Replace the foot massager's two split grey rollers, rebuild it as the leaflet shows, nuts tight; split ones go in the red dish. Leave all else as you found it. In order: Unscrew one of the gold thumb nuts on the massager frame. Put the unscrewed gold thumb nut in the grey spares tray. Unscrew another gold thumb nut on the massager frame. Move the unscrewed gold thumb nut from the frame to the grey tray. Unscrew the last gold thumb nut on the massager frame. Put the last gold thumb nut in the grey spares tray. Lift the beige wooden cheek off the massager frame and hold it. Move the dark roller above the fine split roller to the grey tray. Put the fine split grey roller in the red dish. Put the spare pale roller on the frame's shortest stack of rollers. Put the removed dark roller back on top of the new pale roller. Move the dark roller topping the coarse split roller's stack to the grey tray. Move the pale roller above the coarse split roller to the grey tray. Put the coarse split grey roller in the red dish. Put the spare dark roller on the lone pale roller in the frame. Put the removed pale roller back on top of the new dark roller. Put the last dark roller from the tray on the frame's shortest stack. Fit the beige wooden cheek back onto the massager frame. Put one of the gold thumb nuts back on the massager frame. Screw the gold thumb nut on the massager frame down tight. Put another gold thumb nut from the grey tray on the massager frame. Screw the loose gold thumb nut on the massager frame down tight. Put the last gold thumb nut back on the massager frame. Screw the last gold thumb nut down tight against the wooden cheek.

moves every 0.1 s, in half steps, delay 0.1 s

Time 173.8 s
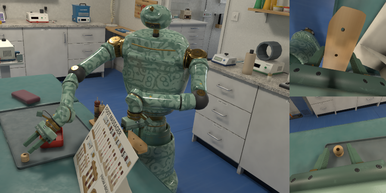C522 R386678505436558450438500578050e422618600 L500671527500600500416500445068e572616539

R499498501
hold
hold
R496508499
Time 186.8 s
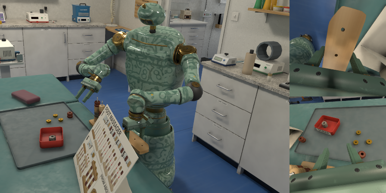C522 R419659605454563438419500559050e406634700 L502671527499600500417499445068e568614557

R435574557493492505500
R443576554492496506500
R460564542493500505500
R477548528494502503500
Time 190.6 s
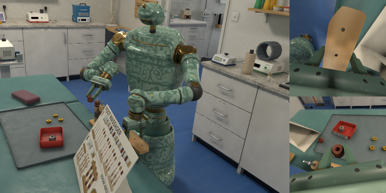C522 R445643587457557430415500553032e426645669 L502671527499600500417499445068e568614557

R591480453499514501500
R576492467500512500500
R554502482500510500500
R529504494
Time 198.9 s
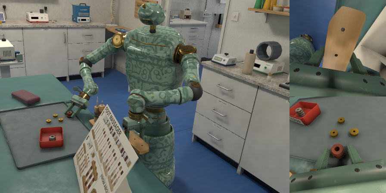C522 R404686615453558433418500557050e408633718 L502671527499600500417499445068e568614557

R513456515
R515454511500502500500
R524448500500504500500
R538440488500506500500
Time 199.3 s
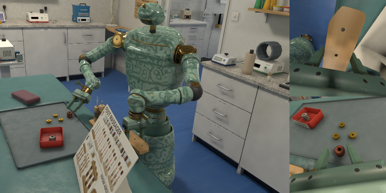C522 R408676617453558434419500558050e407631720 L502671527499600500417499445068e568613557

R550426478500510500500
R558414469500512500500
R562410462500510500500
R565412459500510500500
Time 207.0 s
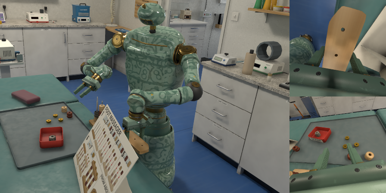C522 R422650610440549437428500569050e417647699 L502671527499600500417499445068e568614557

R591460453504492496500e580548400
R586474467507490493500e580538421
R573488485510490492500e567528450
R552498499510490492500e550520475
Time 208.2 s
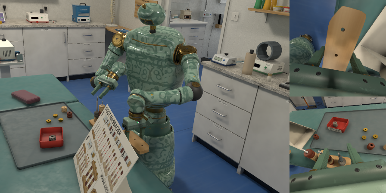C522 R446651602449557436422500562050e432655685 L502671527499600500417499445068e568614557

R500580503
R500580503
R500576503
R501568501
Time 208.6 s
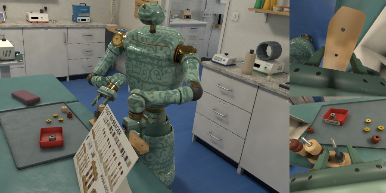C522 R446669602449557436422500562050e427654691 L502671527499600500417499445068e568614557

R501552501
R500534500500498500500
R499516501
hold
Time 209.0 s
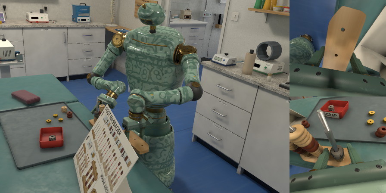C522 R445677602449557435421500562050e426653692 L502671527499600500417499445068e568614557

R501500501
R501498501500500500477
R501498501
hold
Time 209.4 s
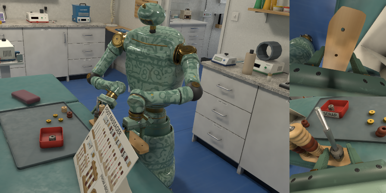C522 R446677602450557435421500562032e426653692 L502671527499600500417499445068e568614557

hold
hold
R500500500500500500495
hold
hold
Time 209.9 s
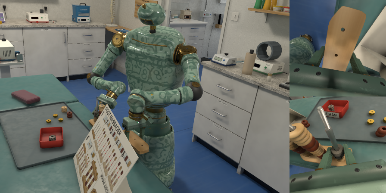C522 R446677602450557435421500562031e426653692 L502671527499600500417499445068e568614557

R500484500
R500468500
R501448499
R501432499500500500500
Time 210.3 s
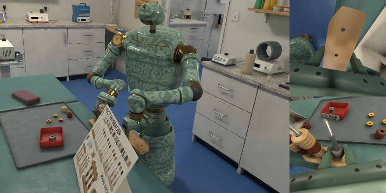C522 R446671602450557435421500561031e427653691 L502671527499600500417499445068e568614557

R503424500e510502480
R501422501e514504475
R500422500
R501424499
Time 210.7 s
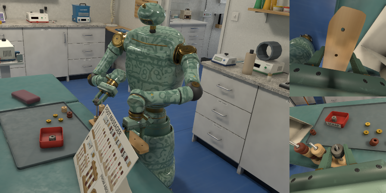C522 R446654602450558435421500561031e430655687 L502671527499600500417499445068e568614557

R500434497500500500500
R497446497
R490466491501498499500
R481490480503496497500
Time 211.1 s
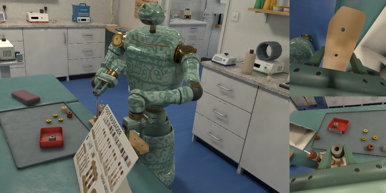C522 R445643601451558435420500561031e436656681 L502671527499600500417499445068e568614557

R461514462507492495500
R444530449511486491500
R432538438512482489500
R424544431515480489500
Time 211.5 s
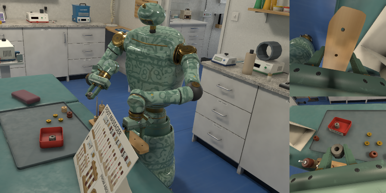C522 R434649590460565436415500553031e423647679 L502671527499600500417499445068e568614557

R421544429515480489500
R423542430514480491500
R421544429514478491500
R423546430515478492500e489466458
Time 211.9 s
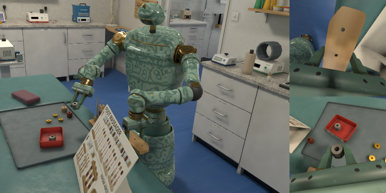C522 R417659573474575440408500540031e414637674 L502671527499600500417499445068e568614557

R426546433515480492500
R432546438514482494500
R445540453510486495500
R463530469507490498500
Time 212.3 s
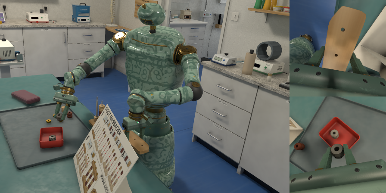C522 R403669560485583446404501527031e416630662 L502671527499600500417499445068e568614557

R481516485
hold
hold
hold
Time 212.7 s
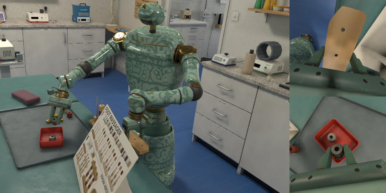C522 R401671558486583446403500525031e417629659 L502671527499600500417499445068e568614557

R495512490504500498500
R491526481510500498500
R494532483510500498500
R497530492
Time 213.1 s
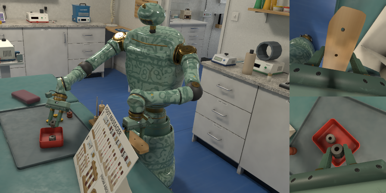C522 R399676555487586451403500525031e420626653 L502671527499600500417499445068e568614557

R497516497
hold
R501500501
hold
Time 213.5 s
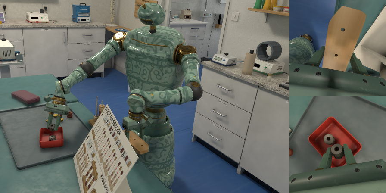C522 R399678554487586451403500525031e421626652 L502671527499600500417499445068e568614557

hold
R501502501
R500508500
R500510500
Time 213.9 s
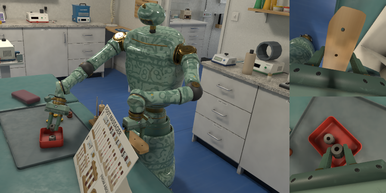C522 R399679554487586451403500525031e422626652 L502671527499600500417499445068e568614557

R501508501
R501508501
R501510501
R500510500503500500500
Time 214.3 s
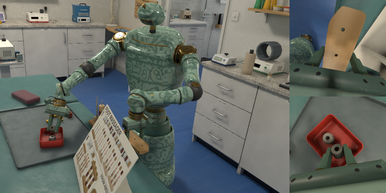C522 R399682554487586451403500525031e422627652 L502671527499600500417499445068e568614557

R500510500
R501508501
R501510501
R501508501
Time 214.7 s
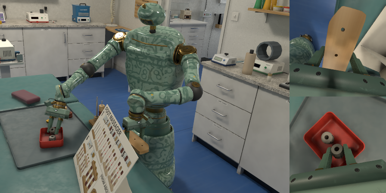C522 R399684554487587452403500526031e424627650 L502671527499600500417499445068e568614557

R501508501
R501510501
R500510500
R500508500
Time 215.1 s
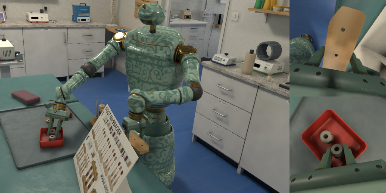C522 R399686554487587452403500526031e425627650 L502671527499600500417499445068e568614557

hold
hold
R500500500
hold
hold
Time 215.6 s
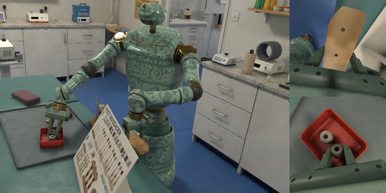C522 R399686554487587452403500526031e425627649 L502671527499600500417499445068e568614557

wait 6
R500498500500500500510
R500498500500500500509
hold
R501498501
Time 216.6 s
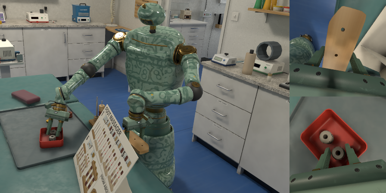C522 R399687554487587452403500526040e425627649 L502671527499600500417499445068e568614557

hold
hold
hold
R500482506
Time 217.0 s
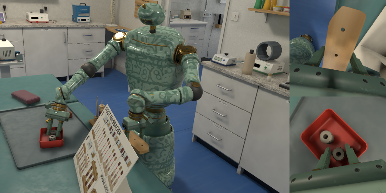C522 R399687554487587452403500526040e425627649 L502671527499600500417499445068e568614557

R500464508
R502450510
R503448508500502500510
R507458507
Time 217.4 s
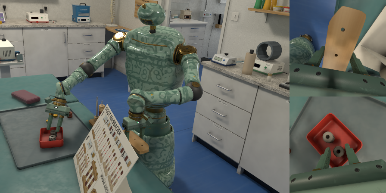C522 R400677556487587452403500526040e421627653 L502671527499600500417499445068e568614557

R514474502499502499500
R538482494497502500500
R562484489496502502500
R587486476493496502500
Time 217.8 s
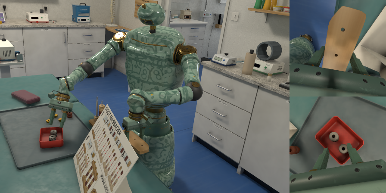C522 R407673555486586451404500528050e421628654 L502671527499600500417499445068e568614557

R602492465493490502500
R606500458496486502500
R607506454494484500500
R600514453494482500500
